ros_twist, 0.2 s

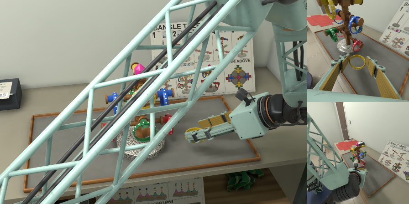R 638 -517 904, 55 57 -62, 68 -73 -6, 70. Camera -222 -197 1642, 80 -16 -57, -19 -98 1

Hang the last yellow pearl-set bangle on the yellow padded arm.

twist: {linear: {x: 0.106, y: -0.036, z: 0.103}, angular: {x: -0.16, y: 0.63, z: -0.20}}
gripper: {position: 0.061}
